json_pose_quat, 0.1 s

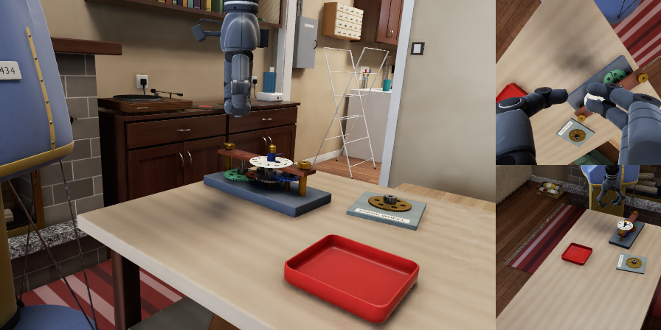R 711 -135 189, 0 0 -100, -23 97 0, 29, tips 0 -28 158, 15 23 160, -15 23 160. Camera 845 -823 278, -15 95 -26, 98 17 4
{"arm": {"position": [0.711, -0.135, 0.189], "rotation": [0.001, -0.115, 0.993, 0.000], "gripper": 0.029, "thumb": [0.000, -0.028, 0.158], "index": [0.015, 0.023, 0.160], "middle": [-0.015, 0.023, 0.160]}}

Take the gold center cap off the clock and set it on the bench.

{"arm": {"position": [0.719, -0.124, 0.184], "rotation": [0.000, -0.132, 0.991, 0.000], "gripper": 0.024, "thumb": [0.000, -0.024, 0.157], "index": [0.015, 0.021, 0.159], "middle": [-0.015, 0.021, 0.159]}}
